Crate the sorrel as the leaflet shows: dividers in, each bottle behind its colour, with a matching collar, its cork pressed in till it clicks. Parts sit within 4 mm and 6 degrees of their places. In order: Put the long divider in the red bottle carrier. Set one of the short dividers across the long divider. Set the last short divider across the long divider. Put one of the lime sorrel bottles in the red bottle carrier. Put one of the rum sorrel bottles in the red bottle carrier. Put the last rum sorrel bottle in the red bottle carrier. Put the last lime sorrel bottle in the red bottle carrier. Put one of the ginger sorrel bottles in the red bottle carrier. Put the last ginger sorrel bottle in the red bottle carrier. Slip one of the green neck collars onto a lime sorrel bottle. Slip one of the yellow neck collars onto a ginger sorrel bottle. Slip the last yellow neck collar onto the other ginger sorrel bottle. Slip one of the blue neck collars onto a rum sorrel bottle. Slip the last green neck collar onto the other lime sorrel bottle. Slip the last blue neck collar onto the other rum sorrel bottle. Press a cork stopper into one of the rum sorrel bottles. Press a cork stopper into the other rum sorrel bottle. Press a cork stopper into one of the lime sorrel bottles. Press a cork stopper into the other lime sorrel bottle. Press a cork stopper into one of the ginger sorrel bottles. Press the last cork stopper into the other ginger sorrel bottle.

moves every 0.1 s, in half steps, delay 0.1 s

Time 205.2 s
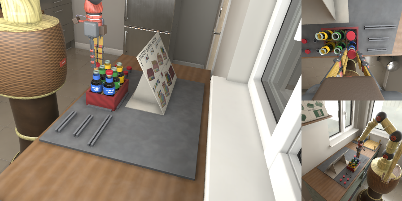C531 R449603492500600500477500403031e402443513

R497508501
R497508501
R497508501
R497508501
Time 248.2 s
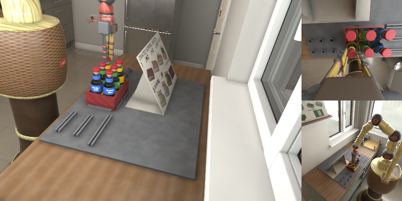C531 R456609522499600500477500403031e410446527

R494512498
R494518498
R494522498
R493522500
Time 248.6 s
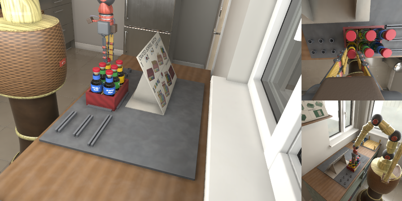C531 R456609521500600500477500403031e410446527

R491522499
hold
hold
R494510498
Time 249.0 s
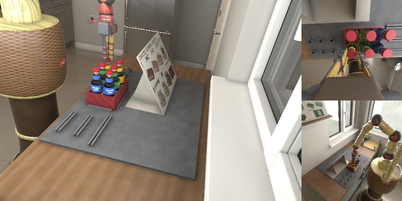C531 R457609521500600500477500403031e411446527

R494502498502500501515
R496500500
hold
hold
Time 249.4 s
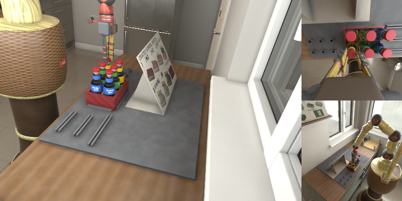C531 R457609522500600500477500403032e410446527

hold
hold
R497492498
R498478496
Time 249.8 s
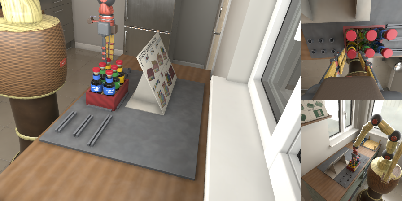C531 R456609522500600501477500403046e410446527

R496458495500500500524
R486438491
R472426485
R462420474
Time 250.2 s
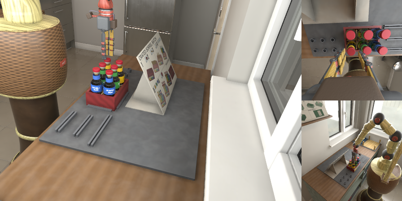C531 R455602521500600500477500403046e404441527

R457424471
R469440478
R484458488
R494478494
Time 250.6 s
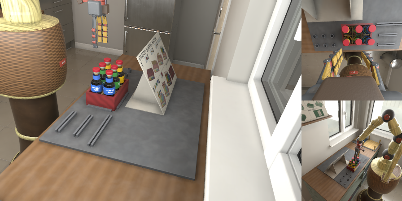C531 R448586516501600501477501403070e387432528

hold
hold
hold
hold
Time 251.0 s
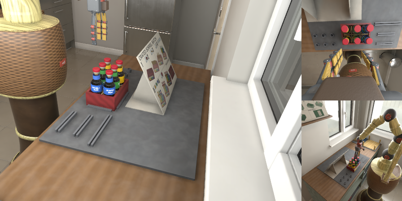C531 R448584516499600501477500403070e385431528

hold
hold
hold
hold
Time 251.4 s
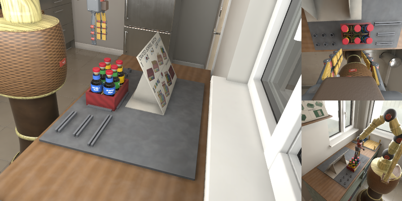C531 R447584516500600500477500403070e385431528

hold
hold
hold
hold
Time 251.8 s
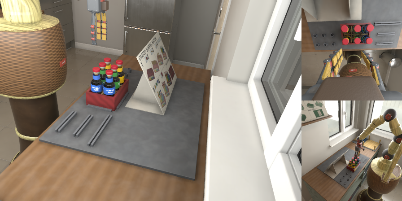C531 R447584516499600500477500403070e385431528

hold
hold
hold
hold
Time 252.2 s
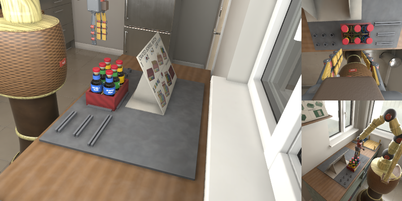C531 R447584516500600500477500403070e385431528

done
